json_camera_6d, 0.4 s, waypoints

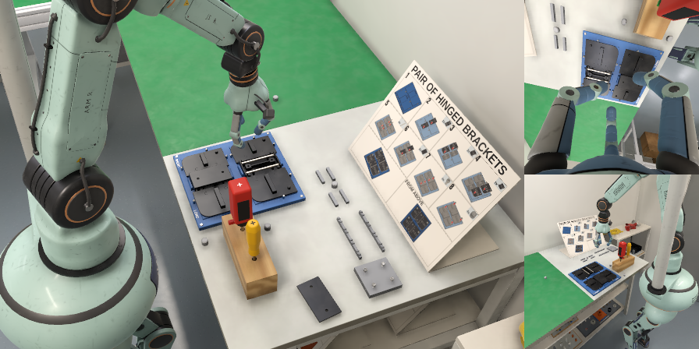R -26 -100 1295, 7 65 75, -100 8 2, 51, tips 0 -15 146, 37 21 147, -37 21 147. Base. Camera 1927, -1 -67 -74
{"arm": {"position": [-0.026, -0.100, 1.295], "rotation": [0.047, 0.751, -0.658, -0.996, 0.083, 0.024], "gripper": 0.051, "thumb": [0.000, -0.015, 0.146], "index": [0.037, 0.021, 0.147], "middle": [-0.037, 0.021, 0.147]}, "base": [0.000, 0.000, 0.000]}

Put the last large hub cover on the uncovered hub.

{"arm": {"position": [0.072, -0.010, 1.214], "rotation": [-0.395, 0.687, -0.610, -0.917, -0.251, 0.311], "gripper": 0.052, "thumb": [0.000, -0.015, 0.146], "index": [0.038, 0.021, 0.147], "middle": [-0.038, 0.021, 0.147]}, "base": [0.000, 0.000, 0.000]}
